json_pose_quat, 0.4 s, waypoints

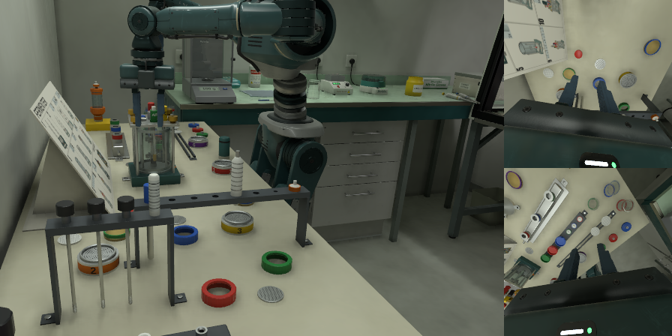R 359 -418 329, 0 0 -100, -53 -85 0, 34. L 475 367 234, 0 1 -100, -98 21 0, 36. Base. Camera 569 1323 449, -32 -89 -32, -95 32 5
{"right": {"position": [0.359, -0.418, 0.329], "rotation": [0.001, -0.961, 0.277, 0.002], "gripper": 0.034}, "left": {"position": [0.475, 0.367, 0.234], "rotation": [0.002, -0.629, 0.777, 0.002], "gripper": 0.036}, "base": [0.000, 0.000, 0.000]}

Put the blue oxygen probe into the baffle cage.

{"left": {"position": [0.495, 0.530, 0.215], "rotation": [0.001, -0.692, 0.722, 0.003]}}
